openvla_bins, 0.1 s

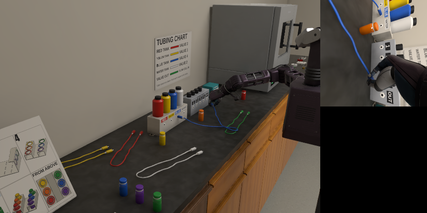R 305 -9 1769, -7 60 79, -99 6 -14, 3, tips 13 28 103, 13 51 105, 5 38 53, -8 34 48, -18 34 43. Base. Camera 653, 1 -94 -35

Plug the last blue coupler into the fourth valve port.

129 126 127 127 116 122 0 128 130 128 128 126 128 128 128 128 128 128 128 128 128 128 128 128 128
